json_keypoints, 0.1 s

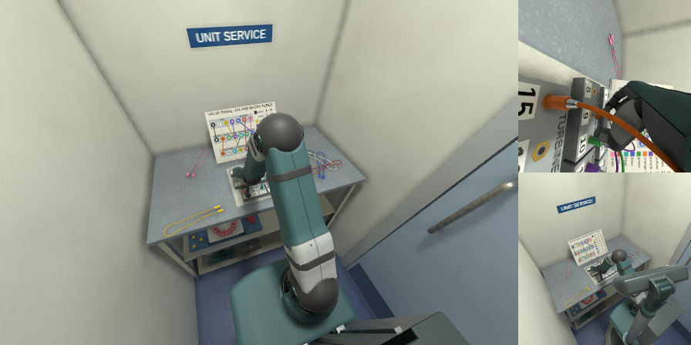R 627 18 50, 42 -45 -79, 74 67 2, 1, tips 17 35 106, 19 57 109, 6 45 63. Base. Head -19 47. Camera 16 147 740, 65 -22 -73, -32 -95 0
{"arm": {"points": [575.6, 71.4, 144.3, 618.7, 10.6, 49.7, 634.3, 24.8, 50.0], "thumb": [17.3, 34.7, 105.9], "index": [18.8, 56.7, 108.6], "middle": [6.5, 44.9, 63.0]}, "base": [0.0, 0.0, 0.000], "head": [-0.327, 0.820]}

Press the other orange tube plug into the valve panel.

{"arm": {"points": [574.3, 74.6, 142.2, 618.3, 14.5, 47.6, 633.0, 28.1, 47.9], "thumb": [18.6, 41.7, 102.9], "index": [20.4, 47.8, 103.5], "middle": [6.5, 44.7, 63.1]}}
